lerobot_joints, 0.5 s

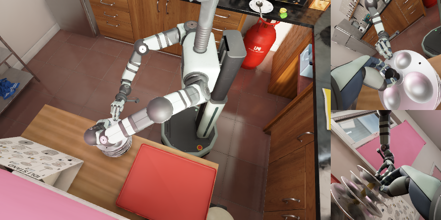R joints 89 -15 28 60 -66 15 -67, 479 263 141, 16 90 -41, 8 40 91, 0, tips 10 33 104, 17 44 105, 4 46 105, -8 36 47. L joints 141 37 -7 79 -27 -66 -87, 499 347 175, 0 0 -100, -12 99 0, 24, tips 18 -21 104, 19 -60 105, 4 -57 105, -9 -35 48. Torso joints 676. Base. Camera 224 724 1049, 0 -49 -87, -100 0 0
{"right_j1.pos": 88.7, "right_j2.pos": -14.8, "right_j3.pos": 28.2, "right_j4.pos": 60.4, "right_j5.pos": -66.2, "right_j6.pos": 14.5, "right_j7.pos": -67.3, "right_grip.pos": 0, "right_thumb_x.pos": 9.9, "right_thumb_y.pos": 33.1, "right_thumb_z.pos": 103.9, "right_index_x.pos": 16.8, "right_index_y.pos": 44.2, "right_index_z.pos": 104.8, "right_middle_x.pos": 3.7, "right_middle_y.pos": 45.6, "right_middle_z.pos": 104.7, "right_ring_x.pos": -8.2, "right_ring_y.pos": 35.7, "right_ring_z.pos": 46.6, "left_j1.pos": 141.3, "left_j2.pos": 37.4, "left_j3.pos": -6.6, "left_j4.pos": 78.7, "left_j5.pos": -27.3, "left_j6.pos": -65.7, "left_j7.pos": -87.1, "left_grip.pos": 30, "left_thumb_x.pos": 17.5, "left_thumb_y.pos": -21.5, "left_thumb_z.pos": 103.9, "left_index_x.pos": 18.6, "left_index_y.pos": -59.9, "left_index_z.pos": 105.3, "left_middle_x.pos": 3.6, "left_middle_y.pos": -56.8, "left_middle_z.pos": 104.8, "left_ring_x.pos": -8.6, "left_ring_y.pos": -34.9, "left_ring_z.pos": 47.7, "t1.pos": 676.3, "forward.pos": 0.0, "left.pos": 0.0, "turn_left.pos": 0.0}

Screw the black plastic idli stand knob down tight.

{"right_j1.pos": 88.8, "right_j2.pos": -14.8, "right_j3.pos": 28.2, "right_j4.pos": 60.2, "right_j5.pos": -65.6, "right_j6.pos": 14.4, "right_j7.pos": -66.9, "right_grip.pos": 0, "right_thumb_x.pos": 12.5, "right_thumb_y.pos": 58.2, "right_thumb_z.pos": 91.3, "right_index_x.pos": 16.5, "right_index_y.pos": 31.8, "right_index_z.pos": 99.2, "right_middle_x.pos": 4.3, "right_middle_y.pos": 32.4, "right_middle_z.pos": 97.3, "right_ring_x.pos": -8.2, "right_ring_y.pos": 35.3, "right_ring_z.pos": 46.9, "left_j1.pos": 140.9, "left_j2.pos": 37.4, "left_j3.pos": -6.2, "left_j4.pos": 78.0, "left_j5.pos": -27.3, "left_j6.pos": -66.8, "left_j7.pos": -87.1, "left_grip.pos": 15, "left_thumb_x.pos": 17.1, "left_thumb_y.pos": -21.2, "left_thumb_z.pos": 104.0, "left_index_x.pos": 18.3, "left_index_y.pos": -60.4, "left_index_z.pos": 105.3, "left_middle_x.pos": 3.6, "left_middle_y.pos": -57.3, "left_middle_z.pos": 104.9, "left_ring_x.pos": -8.7, "left_ring_y.pos": -34.8, "left_ring_z.pos": 47.1, "t1.pos": 676.1, "forward.pos": 0.0, "left.pos": 0.0, "turn_left.pos": 0.0}
